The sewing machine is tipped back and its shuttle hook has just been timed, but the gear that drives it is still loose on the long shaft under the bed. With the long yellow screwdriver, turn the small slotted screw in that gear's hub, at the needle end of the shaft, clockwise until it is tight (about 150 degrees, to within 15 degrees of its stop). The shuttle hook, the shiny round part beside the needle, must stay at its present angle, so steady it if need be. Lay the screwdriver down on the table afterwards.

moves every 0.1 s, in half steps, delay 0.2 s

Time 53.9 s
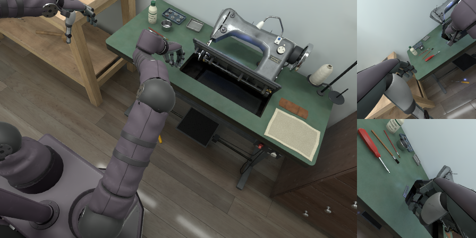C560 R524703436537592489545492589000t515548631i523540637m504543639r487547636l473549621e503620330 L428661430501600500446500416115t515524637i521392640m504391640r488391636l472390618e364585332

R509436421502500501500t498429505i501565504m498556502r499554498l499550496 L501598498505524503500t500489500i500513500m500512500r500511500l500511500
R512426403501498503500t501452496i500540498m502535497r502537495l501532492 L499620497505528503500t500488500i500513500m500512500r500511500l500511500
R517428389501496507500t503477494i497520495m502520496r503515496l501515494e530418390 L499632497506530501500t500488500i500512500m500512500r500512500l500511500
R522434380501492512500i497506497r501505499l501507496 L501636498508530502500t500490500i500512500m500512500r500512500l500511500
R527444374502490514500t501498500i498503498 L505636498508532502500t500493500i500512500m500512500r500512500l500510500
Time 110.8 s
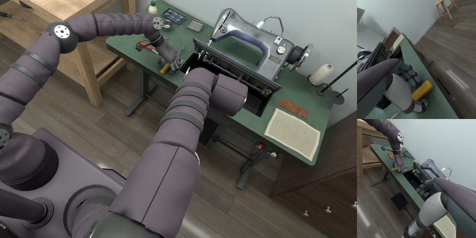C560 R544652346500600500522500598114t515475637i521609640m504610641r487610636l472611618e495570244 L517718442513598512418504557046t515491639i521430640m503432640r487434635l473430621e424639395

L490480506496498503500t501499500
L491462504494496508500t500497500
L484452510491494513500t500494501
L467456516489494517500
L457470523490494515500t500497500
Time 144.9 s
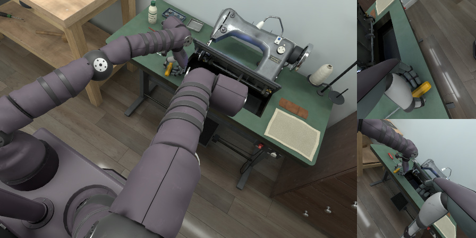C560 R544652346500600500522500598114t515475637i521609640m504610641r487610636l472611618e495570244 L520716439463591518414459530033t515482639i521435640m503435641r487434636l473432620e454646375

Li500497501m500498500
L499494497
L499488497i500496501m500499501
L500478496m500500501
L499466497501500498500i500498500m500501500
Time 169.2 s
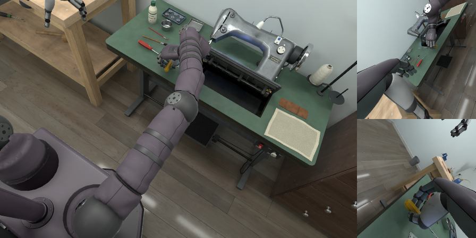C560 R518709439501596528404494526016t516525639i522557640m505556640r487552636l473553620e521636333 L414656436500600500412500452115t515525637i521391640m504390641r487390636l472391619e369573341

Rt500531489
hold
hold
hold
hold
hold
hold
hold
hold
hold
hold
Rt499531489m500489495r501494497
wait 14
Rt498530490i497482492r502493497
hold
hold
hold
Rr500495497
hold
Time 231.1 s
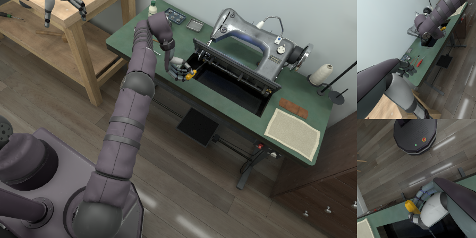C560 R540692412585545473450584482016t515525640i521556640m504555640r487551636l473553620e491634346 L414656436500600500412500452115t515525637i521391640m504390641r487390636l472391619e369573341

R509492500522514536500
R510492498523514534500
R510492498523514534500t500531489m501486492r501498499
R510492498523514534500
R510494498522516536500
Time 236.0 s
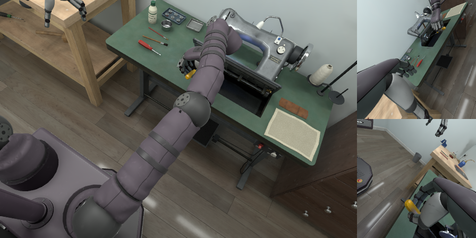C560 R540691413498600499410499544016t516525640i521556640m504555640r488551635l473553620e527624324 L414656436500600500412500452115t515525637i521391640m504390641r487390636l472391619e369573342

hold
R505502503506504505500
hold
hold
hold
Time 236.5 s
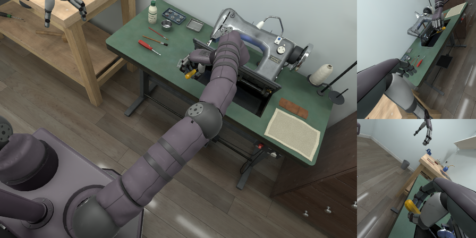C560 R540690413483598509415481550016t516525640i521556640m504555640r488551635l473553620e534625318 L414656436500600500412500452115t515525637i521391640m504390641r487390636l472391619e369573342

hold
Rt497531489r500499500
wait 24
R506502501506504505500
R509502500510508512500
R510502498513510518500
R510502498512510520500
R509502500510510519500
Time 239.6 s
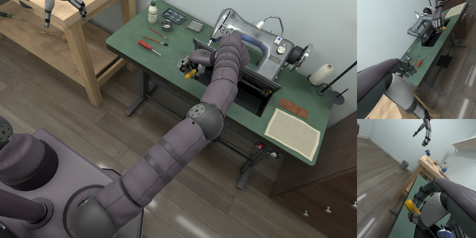C560 R541690413480597512417476551016t516525640i521556640m504555640r488551636l473553620e537626315 L414656436500600500412500452115t515525637i521391640m504390641r487390636l472391619e369573342

R509502500510508516500t496531489r500499500
R508502502509508514500
R508502502509506514500
R506502501509508514500
R508502502509508514500
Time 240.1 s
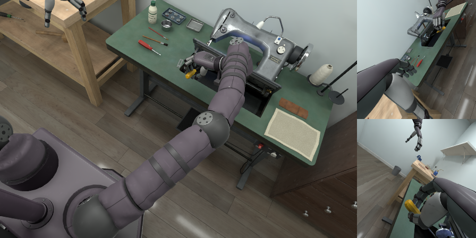C560 R541690413469593519424463553016t515525640i521556640m504555640r487551636l473553620e540628312 L414656436500600500412500452115t515525637i521391640m504390641r487390636l472391619e369573342

R508502502509508514500
R509502500507508513500
R509502500508508511500
R508502502510508512500
R508502502509508514500
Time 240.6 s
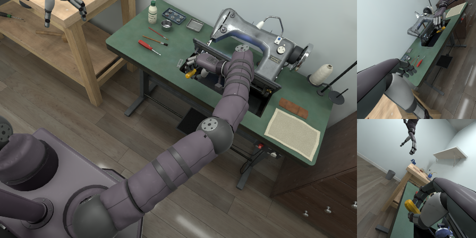C560 R541689413461588525430454554016t515525640i521556640m504555640r487551636l473553620e543631309 L414656436500600500412500452115t515525637i521391640m504390641r487390636l472391619e369573342

R506502501509506514500
R506504501507506513500
R506504501507508513500
R506504501507508513500
R508502502509508514500
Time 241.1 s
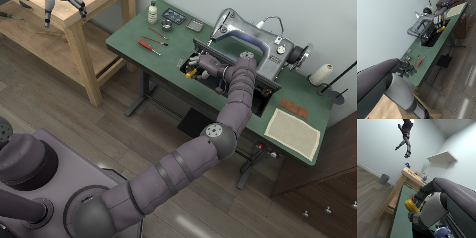C560 R541689413454583531437445554016t515525640i521556640m504555640r487551636l473553620e546634306 L414656436500600500412500452115t515525637i521391640m504390641r487390636l472391619e369573342

R508502502509508514500
R508502502507508513500
R508504502507508513500
R506504501507508513500
R506504501509508514500
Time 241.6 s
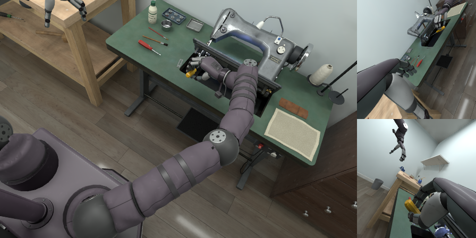C560 R542689413449577537444437554016t515525640i521556640m504555640r487551636l473553620e548636304 L414656436500600500412500452115t515525637i521391640m504390641r487390636l472391619e369573342

R506504501510508512500
R506506501510508512500
R506506501510508512500
R506506501510508512500
R506506501508508511500
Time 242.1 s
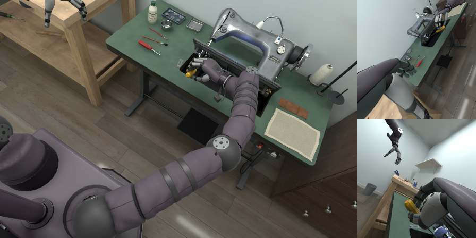C560 R542688413444570543453430553016t515525640i521556640m504555640r487551636l473553620e550640301 L414656436500600500412500452115t515525637i521391640m504390641r487390636l472391619e369573342

R504506500504506509500
hold
hold
hold
hold
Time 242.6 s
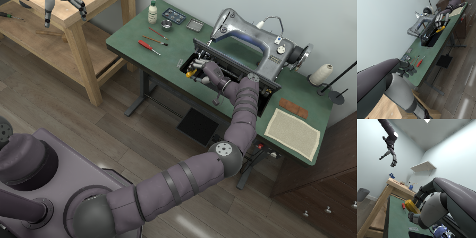C560 R542689413440564548460424552016t515525640i521556640m504555640r487551636l473553620e552643298 L414656436500600500412500452115t515525637i521391640m504390641r487390636l472391619e369573342

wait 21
Rt495531489m500487493
hold
hold
hold
hold
R505502503503502499500
R504504500504504502500
R504506500506506505500
R504508497510508507500
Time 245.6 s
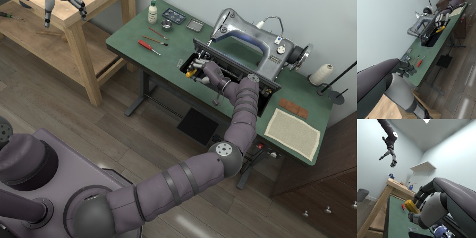C560 R542689413440564549460424551016t515525640i521556640m503555640r487551636l473553620e552643298 L414656436500600500412500452115t515525637i521391640m504390641r487390636l472391619e369573342

R504508497511508510500
R502508496511508510500
R502508496511506510500
R501506498511506510500
R501506498509506509500
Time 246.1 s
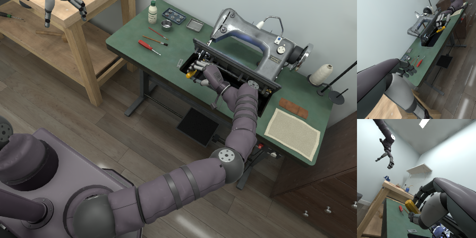C560 R542689412439557555467419548016t514525639i521557640m503556641r487552636l473553620e554647295 L414656436500600500412500452115t515525637i521391640m504390641r487390636l472391619e369573342

R501506498509506509500
R500504500509506509500i499484493m501485492
R501504498509506509500
R501504498509506509500
R500504500509506509500
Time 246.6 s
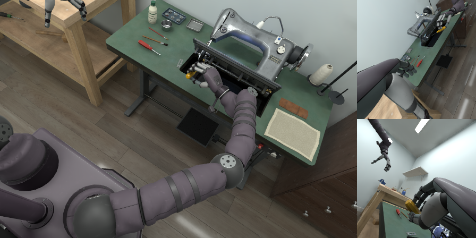C560 R542690411437550559474414545016t513526639i521557641m503556641r487552636l473553620e555651292 L414656436500600500412500452115t515525637i521391640m504390641r487390636l472391619e369573342

R499502502507504508500t498530490m502484491
R499502502505504507500
R499500502505504507500
R500502500505504507500
R500500500506504505500
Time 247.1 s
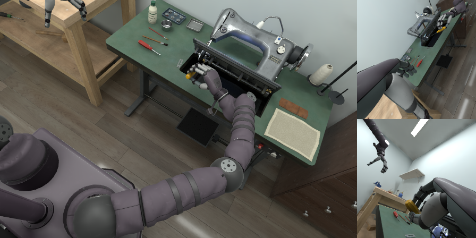C560 R542691411436545562479412543016t513526639i521557641m505557641r487552636l473553620e556654291 L414656436500600500412500452115t515525637i521391640m504390641r487390636l472391619e369573342

R499500502506504505500t499529490
R499500502506504505500
hold
R500500500504502505500
R499500502
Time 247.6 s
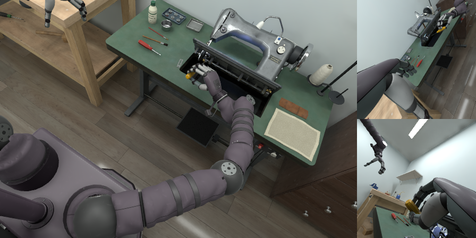C560 R542691411436542565483410541016t513526639i521557641m505557641r487552637l473553620e556656289 L414656436500600500412500452115t515525637i521391640m504390641r487390636l472391619e369573342

R499500502504502505500
Rt500529491m500483490r500497499
hold
R499498502503502504500
Rt501529491i498482492r500499500
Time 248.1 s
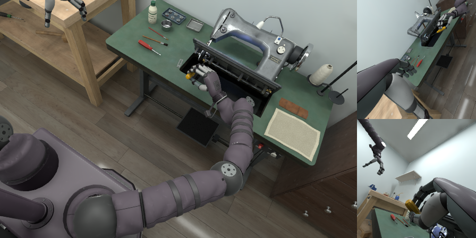C560 R542691411436540566485410540016t513526639i521557641m505557641r487552637l473553620e556657289 L414656436500600500412500452115t515525637i521391640m504390641r487390636l472391619e369573342

R499500502503502504500
hold
R499500502503502504500
hold
R499500502504502505500
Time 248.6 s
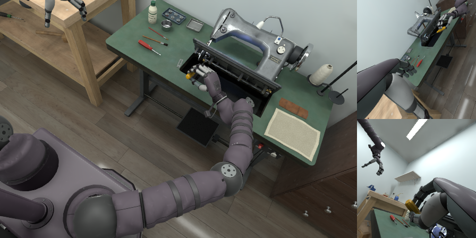C560 R542691411436539567486409539016t513526639i521557641m504557641r487552637l473553620e557658289 L414656436500600500412500452115t515525637i521391640m504390641r487390636l472391619e369573342

hold
hold
R499500502503502504500
hold
R499500502503502504500
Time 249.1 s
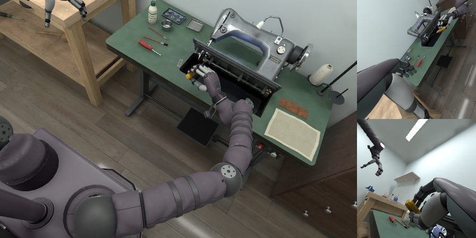C560 R542691411436537567487408538016t513526639i521558641m504557641r487552637l473553620e557659288 L414656436500600500412500452115t515525637i521391640m504390641r487390636l472391619e369573342

Rt502528491r501500500
R499500502503502504500
hold
R499500502503502504500r500498499
hold
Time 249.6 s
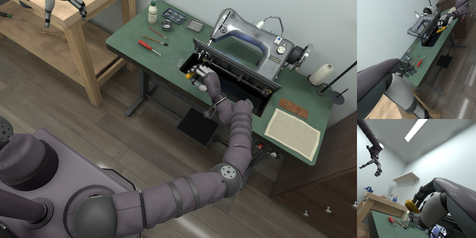C560 R542691411436535568489408537016t514526639i521558641m504556640r488552637l473553620e557660288 L414656436500600500412500452115t515525637i521391640m504390641r487390636l472391619e369573342

R499502502503500504500
hold
hold
hold
hold
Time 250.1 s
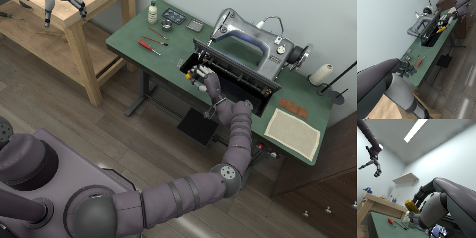C560 R542691411436534568490408537016t514526639i521558641m504556640r487551636l473553620e557661288 L414656436500600500412500452115t515525637i521391640m504390641r487390636l472391619e369573342

hold
Rt502528491i499481491m500485492
hold
hold
hold
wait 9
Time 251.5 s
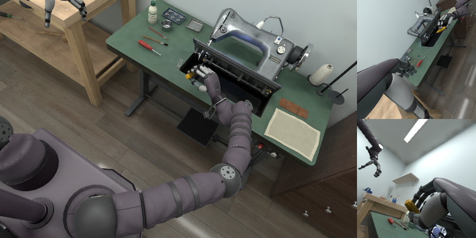C560 R542691411436534568490407537015t514526639i522557641m503555639r487551636l473553620e557661288 L414656436500600500412500452115t515525637i521391640m504390641r487390636l472391619e369573342

Rt503528491i498481490m501486493
hold
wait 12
Ri497480490m502487494
hold
hold
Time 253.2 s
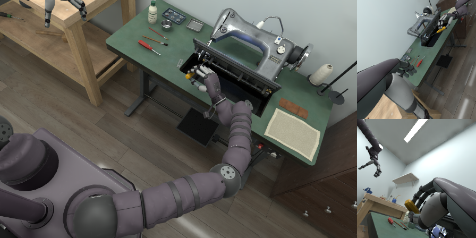C560 R542691411436534569490407537015t515526639i521557641m504555639r487550636l473553620e557661288 L414656436500600500412500452115t515525637i521391640m504390641r487390636l472391619e369573342

R497498501
hold
Rr500498499
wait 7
Rt501529491i500479489m500488495r501499499
hold
hold
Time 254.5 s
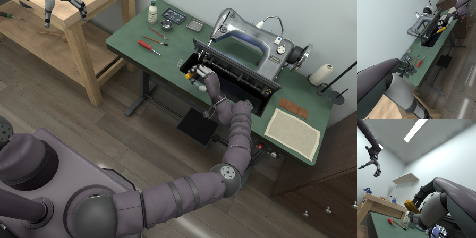C560 R542691412436534569490407537016t515526639i520557641m505555639r487550636l473553620e557661288 L414656436500600500412500452115t515525637i521391640m504390641r487390636l472391619e369573342

Ri497480490r500498499
R498498499
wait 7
R497498501
R495498502502502501500
hold
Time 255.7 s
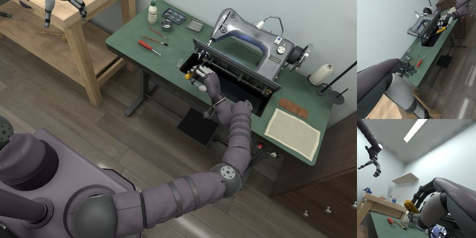C560 R542691412436534569490408537015t516525639i522557640m505555639r488549635l473553620e557661288 L414656436500600500412500452115t515525637i521391640m504390641r487390636l472391619e369573341

R497498501503502504500
hold
hold
R498498499
hold
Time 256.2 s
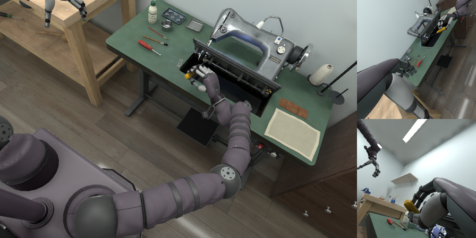C560 R542691412436533570492407536015t516525639i522557640m505555640r488549635l473553620e557662288 L414656436500600500412500452115t515525637i521391640m504390641r487390636l472391619e369573342

R497498501501500503500
R497498501503500504500
hold
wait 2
Ri497479489m500490496r500499500
R498498499503502504500
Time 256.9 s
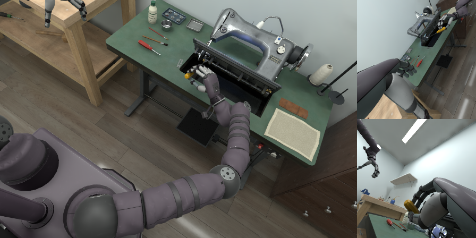C560 R542691412436531570493407536016t516525639i522557640m505555640r488549635l473553620e557662288 L414656436500600500412500452115t515525637i521391640m504390641r487390636l472391619e369573342

hold
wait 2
R498500499
R498500499504500502500m500489495r501500500
hold
R500498500503500504500
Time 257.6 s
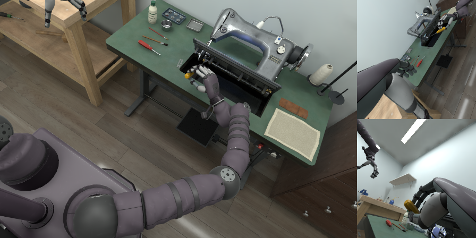C560 R542691412436530571494407535016t515525639i522557640m505555640r487549635l473553620e557663287 L414656436500600500412500452115t515525637i521391640m504390641r487390636l472391619e369573342

R500498500r500498500
hold
hold
R498498499503502504500r500500499
hold
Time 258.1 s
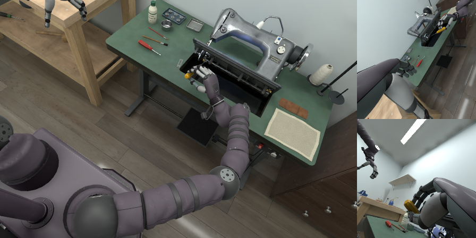C560 R542691412436529571496406534016t515525639i522557640m505555640r488550636l473553620e557664287 L414656436500600500412500452115t515525637i521391640m504390641r487390636l472391619e369573341

hold
R500498500504500502500r500498499
hold
R500500500504500502500
hold
